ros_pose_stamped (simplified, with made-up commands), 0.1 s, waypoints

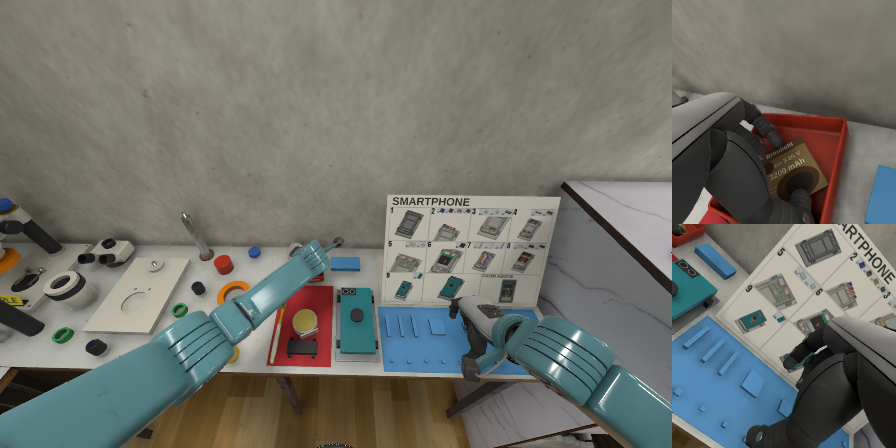R 343 -235 143, 0 0 -100, 100 0 0, 47, tips 15 4 123, 15 89 124, 6 43 74. L 602 103 11, 24 -19 -95, -61 -79 1, 35, tips 16 -13 113, 16 -81 115, 7 -45 63. Base. Camera 130 2 646, 72 2 -70, 3 -100 0
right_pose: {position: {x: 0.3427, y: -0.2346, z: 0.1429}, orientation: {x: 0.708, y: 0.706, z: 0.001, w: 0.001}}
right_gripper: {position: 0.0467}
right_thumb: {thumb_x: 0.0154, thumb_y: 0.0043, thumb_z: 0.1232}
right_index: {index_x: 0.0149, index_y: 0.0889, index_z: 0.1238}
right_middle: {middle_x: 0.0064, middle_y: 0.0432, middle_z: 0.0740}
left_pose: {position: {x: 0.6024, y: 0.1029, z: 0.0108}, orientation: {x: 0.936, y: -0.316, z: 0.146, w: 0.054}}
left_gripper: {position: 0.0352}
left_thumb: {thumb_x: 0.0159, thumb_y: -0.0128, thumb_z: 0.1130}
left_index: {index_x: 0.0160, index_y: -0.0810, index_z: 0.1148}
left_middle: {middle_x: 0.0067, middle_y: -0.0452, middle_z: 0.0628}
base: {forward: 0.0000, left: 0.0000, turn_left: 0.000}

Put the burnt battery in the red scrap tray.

right_pose: {position: {x: 0.3425, y: -0.2344, z: 0.1426}, orientation: {x: 0.706, y: 0.709, z: -0.002, w: 0.000}}
right_gripper: {position: 0.0459}
right_thumb: {thumb_x: 0.0148, thumb_y: 0.0040, thumb_z: 0.1233}
right_index: {index_x: 0.0150, index_y: 0.0889, index_z: 0.1238}
right_middle: {middle_x: 0.0064, middle_y: 0.0434, middle_z: 0.0737}
left_pose: {position: {x: 0.6019, y: 0.1036, z: 0.0068}, orientation: {x: 0.936, y: -0.316, z: 0.146, w: 0.054}}
left_gripper: {position: 0.0200}
left_thumb: {thumb_x: 0.0162, thumb_y: -0.0215, thumb_z: 0.1115}
left_index: {index_x: 0.0168, index_y: -0.0726, index_z: 0.1129}
left_middle: {middle_x: 0.0067, middle_y: -0.0452, middle_z: 0.0627}
base: {forward: 0.0004, left: 0.0000, turn_left: 0.000}
